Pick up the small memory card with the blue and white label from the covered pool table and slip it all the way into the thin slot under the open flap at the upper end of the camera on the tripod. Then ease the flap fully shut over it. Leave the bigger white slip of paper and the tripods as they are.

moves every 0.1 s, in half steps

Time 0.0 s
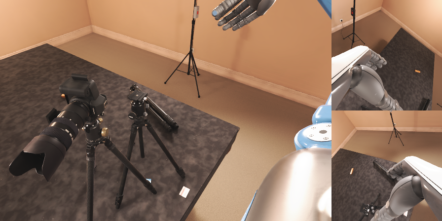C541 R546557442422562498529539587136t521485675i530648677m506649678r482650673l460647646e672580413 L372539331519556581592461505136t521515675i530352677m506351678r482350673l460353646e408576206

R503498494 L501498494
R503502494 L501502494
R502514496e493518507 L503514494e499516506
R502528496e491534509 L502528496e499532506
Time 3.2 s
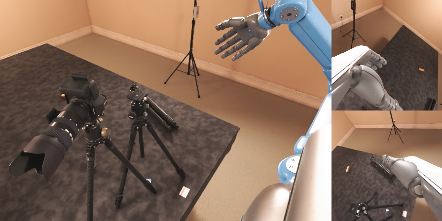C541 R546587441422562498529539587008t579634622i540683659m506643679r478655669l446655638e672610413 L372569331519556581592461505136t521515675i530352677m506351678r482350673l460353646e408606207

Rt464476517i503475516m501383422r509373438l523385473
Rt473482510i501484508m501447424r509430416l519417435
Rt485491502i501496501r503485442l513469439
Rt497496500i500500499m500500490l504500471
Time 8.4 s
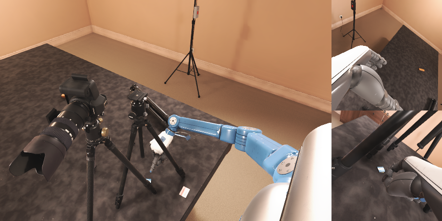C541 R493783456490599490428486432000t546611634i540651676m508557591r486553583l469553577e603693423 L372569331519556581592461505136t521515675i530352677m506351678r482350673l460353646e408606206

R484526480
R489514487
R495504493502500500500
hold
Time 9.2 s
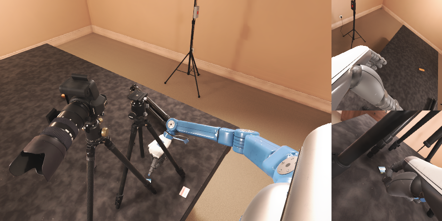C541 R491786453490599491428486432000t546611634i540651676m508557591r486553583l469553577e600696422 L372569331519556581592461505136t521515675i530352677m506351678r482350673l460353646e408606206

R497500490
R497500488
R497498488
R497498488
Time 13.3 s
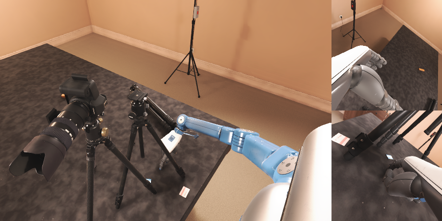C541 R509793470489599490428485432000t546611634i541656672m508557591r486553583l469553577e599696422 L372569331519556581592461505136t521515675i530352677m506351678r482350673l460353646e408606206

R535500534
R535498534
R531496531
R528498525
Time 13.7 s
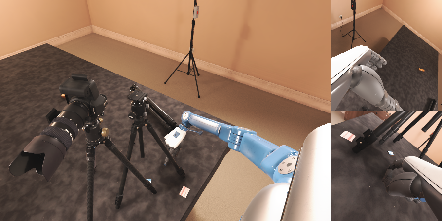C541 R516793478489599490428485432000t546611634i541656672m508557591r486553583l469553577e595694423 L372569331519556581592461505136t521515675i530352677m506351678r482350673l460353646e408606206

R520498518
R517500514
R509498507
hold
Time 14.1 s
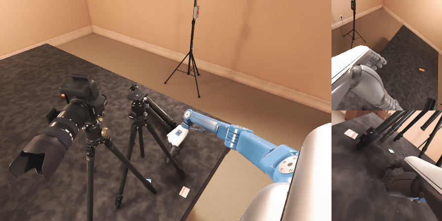C541 R520794482489599490428485432000t546611634i541657672m508557591r486553583l469553577e591692424 L372569331519556581592461505136t521515675i530352677m506351678r482350673l460353646e408606206

hold
R502484496i500499501
R502470496
R501460492500500500500
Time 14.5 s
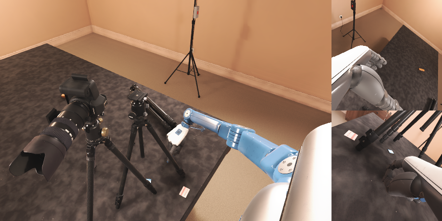C541 R520792482490599491428486432000t546611634i541656672m508557591r486553583l469553577e595692424 L372569331519556581592461505136t521515675i530352677m506351678r482350673l460353646e408606206

R497456488
R497460486
R495468485
R497482490
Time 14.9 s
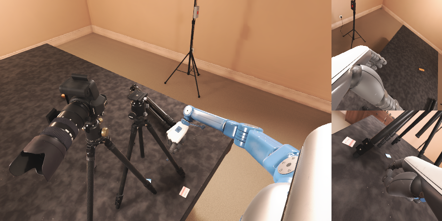C541 R519783480490599491428487432000t546611634i541656673m508557591r486553583l469553577e603690425 L372569331519556581592461505136t521515675i530352677m506351678r482350673l460353646e408606206

hold
hold
hold
hold
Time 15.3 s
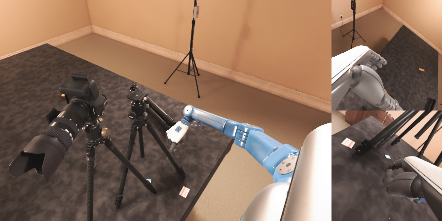C541 R519783480490599490428486432000t546611634i541656673m508557591r486553583l469553577e603690425 L372569331519556581592461505136t521515675i530352677m506351678r482350673l460353646e408606206

R502494496
Rt500497503i499500500
Rt499478522i494499501m500500502r500500501
Rt491435544i488496503m501502507r500500502l500501501
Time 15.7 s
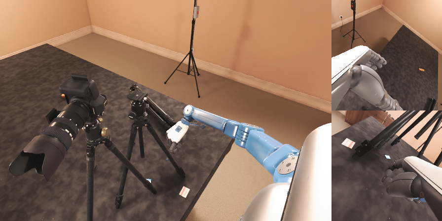C541 R519782480490599490428486432000t546610636i540656673m508557591r486553583l469553577e604690425 L372569331519556581592461505136t521515675i530352677m506351678r482350673l460353646e408606206

Rt484398540i486494503m501501508r500501505l501501504
Rt482408521i487493502m501503511r500503508
Rt483436500r500503507l501502506
Rt489468494m500503506
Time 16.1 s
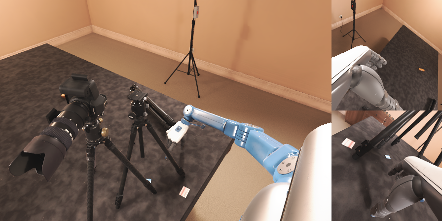C541 R519782480490599490428486432076t530507680i524649676m509559602r486555590l470554581e603690425 L372569331519556581592461505136t521515675i530352677m506351678r482350673l460353646e408606206

Rt494484496r500501502
Rr500501502
R500498496500502500500t500505501i500491502
R499498492500508498500t500511501i499487502
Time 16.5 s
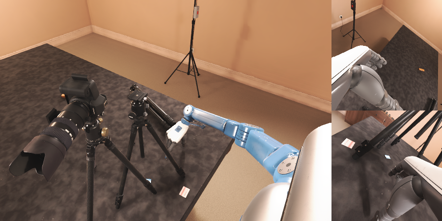C541 R519782479490599490428486432097t521486676i522646676m509562606r486557594l470556584e604690425 L372569331519556581592461505136t521515675i530352677m506351678r482350673l460353646e408606206

R497498486502514498500t500512501i499485502
R496498479502518498500t500510500i500488500
R497500476502522498500t500509500i500489500
R495500475502524498500t500510500i500490500e543498492
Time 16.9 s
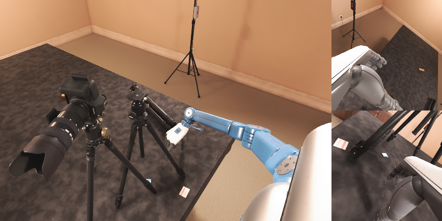C541 R518783476492599493419489442073t522500677i521628678m509562606r486557594l470556585e613691423 L372569331519556581592461505136t521515675i530352677m506351678r482350673l460353646e408606206

R495498475502526498500t500511500i500490500
R493498475502526498500t500511500i500489500
R495502473502526498500t500511500i500489496
R495500475502526498500t500510499i500489490
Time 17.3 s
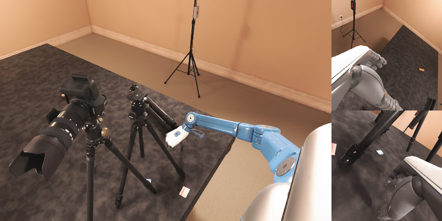C541 R516784472494600495409493459053t522514677i521614677m509562606r486557594l470556585e623689422 L372569331519556581592461505136t521515675i530352677m506351678r482350673l460353646e408606206

R495500473502526498500t500510494i501490484
R493498473502526498500t500510488i502491483
R493500473502524498500t501509484i501497491
R495500475502524496500t500503491i501497495
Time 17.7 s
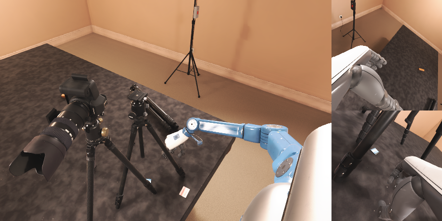C541 R515784467496600497403496478033t522527665i523601658m509562606r486557594l470556585e631687421 L372569331519556581592461505136t521515675i530352677m506351678r482350673l460353646e408606207

R495500475502526496500t500504491i500499498
R493500475504526498500t500502497i500499500
R493504475504524498500t500505498i500497500m500500498r500500498l500500499
R490508479502518498500t500500499i500500499m501500500r499500500l501500500
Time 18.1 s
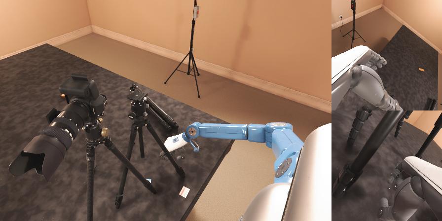C541 R513785462499600500400499497028t522531658i523600657m509562605r486557594l470556584e636684421 L372569331519556581592461505136t521515675i530352677m506351678r482350673l460353646e408606207

R492512485502512498500t500500499i500501500m501500500e490506501
R493512493t501500497i500501500m500500501r500500501l500500501
R494510497500502500500
Rt501501498
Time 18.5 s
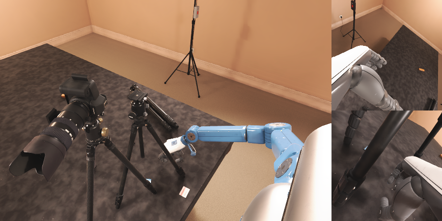C541 R512789460500600500400500503027t523532656i523600657m509562605r486557594l469556585e634685421 L372569331519556581592461505136t521515675i530352677m506351678r482350673l460353646e408606207

R500500498
hold
hold
hold
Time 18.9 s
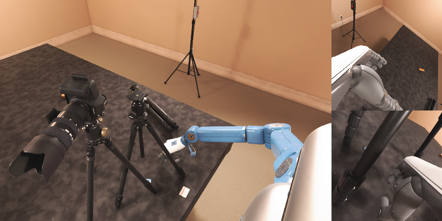C541 R512789460500600500400500503027t523533655i523600657m509562605r486557594l469556585e634685421 L372569331519556581592461505136t521515675i530352677m506351678r482350673l460353646e408606207

hold
R500494496
hold
hold
hold
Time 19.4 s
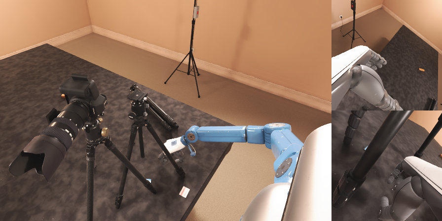C541 R512789460500600500400500503027t523533655i523600657m509562605r486557594l469556585e634685421 L372569331519556581592461505136t521515675i530352677m506351678r482350673l460353646e408606207

R494494497500492502500
R488492497500484504500
R482490496500478504500
R480488496500474504500
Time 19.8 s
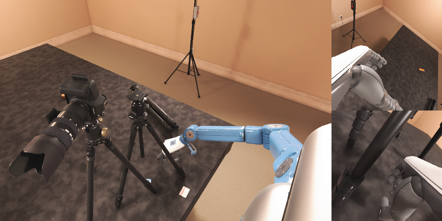C541 R510788460498600500400498495027t523533655i523600657m509562605r486557594l469556585e632687421 L372569331519556581592461505136t521515675i530352677m506351678r482350673l460353646e408606207

R478488496500472504500
R476488496500470504500
R475488493498470504500
R473490491498470504500
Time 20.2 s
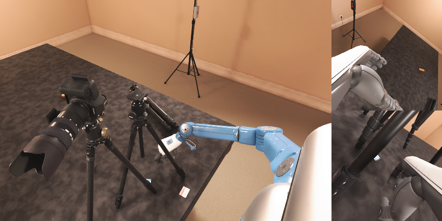C541 R504785459495600498405494470027t523533655i523600657m509562605r486557594l469556585e624691421 L372569331519556581592461505136t521515675i530352677m506351678r482350673l460353646e408606207

R473492489498470504500
R471494485498470504500
R470496481498470504500
R468500479498472504500
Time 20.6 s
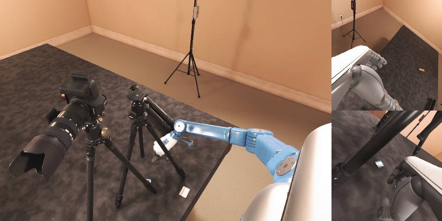C541 R497785456492600495415490449027t523533655i523600657m509562605r486557594l469556585e614695421 L372569331519556581592461505136t521515675i530352677m506351678r482350673l460353646e408606207

R468500479496474504500
R472500479496476504500
R478500482498480502500
R484500484500484502500
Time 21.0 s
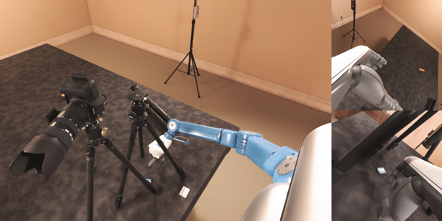C541 R491785452490599491426486434027t523533655i523600657m509562605r486557594l469556585e603697420 L372569331519556581592461505136t521515675i530352677m506351678r482350673l460353646e408606206

R491498491
hold
R502498498
hold
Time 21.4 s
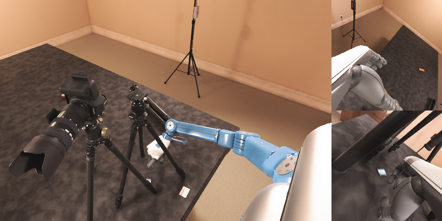C541 R489785451489599491428486432027t523533655i523600657m509562605r486557594l469556585e601698420 L372569331519556581592461505136t521515675i530352677m506351678r482350673l460353646e408606206

hold
hold
hold
R502498498
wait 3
Rt506503501i499505502m500500502
Rt536521503i499525510m499499521r500499507l501499501
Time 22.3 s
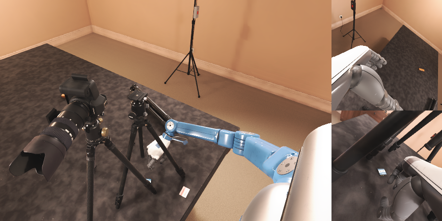C541 R489786451489599491428486432027t524533655i523601657m509562606r486557594l469556585e601698420 L372569331519556581592461505136t521515675i530352677m506351678r482350673l460353646e408606206

Rt562548493i502561507m497541564r497513549l499501523
Rt564573473i507586486m496615562r490572576l489531557
Rt532584454i510569477m499645520r489633545l476591552
Rt493572454i512535480m501609480r492633494l473610515
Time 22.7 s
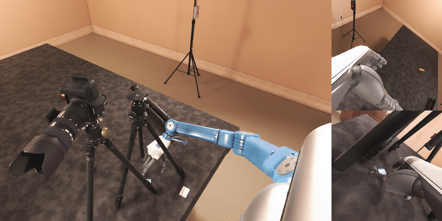C541 R489786451489599491428486432051t599605633i529688652m505666677r477625672l460587643e600698420 L372569331519556581592461505136t521515675i530352677m506351678r482350673l460353646e408606206

Rt482541472i509513488l481585479
Rt487515491i506503497m500508493r500524481l495534479
Rt497496507i503492508m500471517r501491507l499507494
Rt492483519i504480518m500391520r504430531l504469520
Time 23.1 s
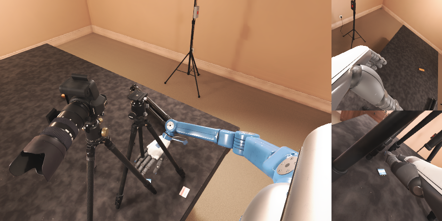C541 R489786451489599491428486432035t582644608i538697644m506704658r475700643l442670625e601698420 L372569331519556581592461505136t521515675i530352677m506351678r482350673l460353646e408606206

Rt479474524i503464526m501353467r509366501l517407514
Rt470474518i503472518m501387418r510369434l525386467
Rt474482509m501455422r506423418l520421436
Rt485492502i500490505l511475441
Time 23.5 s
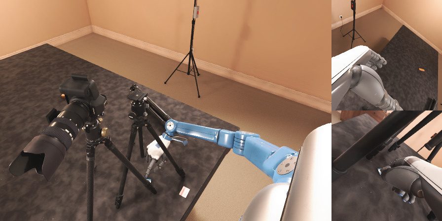C541 R489786451489599491428486432000t552616633i542663669m507556600r486551602l465553604e601698420 L372569331519556581592461505136t521515675i530352677m506351678r482350673l460353646e408606206

Rt495496501m500501491l504500475
Rt499498502i499495502r500502492l501501492
R501502494t500498502
R499510488498498500500t500498500r500500497
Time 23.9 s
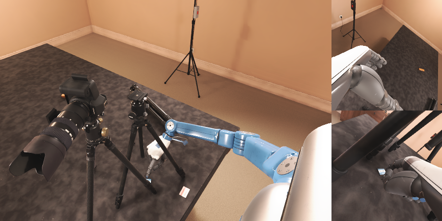C541 R489786450489599491428486432000t547612635i541656672m507557591r486553585l469553578e601698420 L372569331519556581592461505136t521515675i530352677m506351678r482350673l460353646e408606206

R500518484t500499499r500501499
R499520486
R503520490500500498500
R502516496
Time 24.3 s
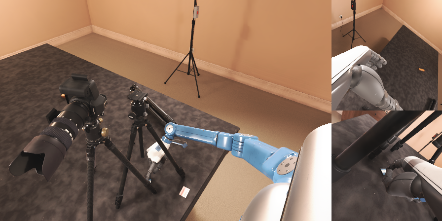C541 R489791448490599490429486431000t547611634i541656672m507557591r486554584l469553578e599700418 L372569331519556581592461505136t521515675i530352677m506351678r482350673l460353646e408606206

R500510498
hold
R502500498
hold
R502500498
hold
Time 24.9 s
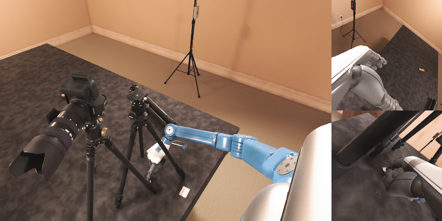C541 R489793448490599490429486431000t547611634i541656672m507557591r486554584l469553578e598701418 L372569331519556581592461505136t521515675i530352677m506351678r482350673l460353646e408606206

hold
Ri500499501
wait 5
R500500498
Ri500499500
hold
hold
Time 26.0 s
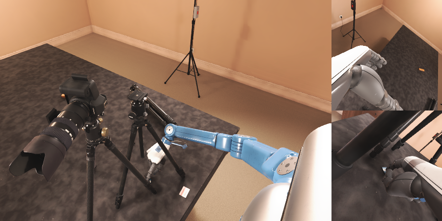C541 R489793448490599489429485431000t547611634i541656672m507557591r486554584l469553578e597701418 L372569331519556581592461505136t521515675i530352677m506351678r482350673l460353646e408606206

R504500498
R508500503
R511500509
R515500514
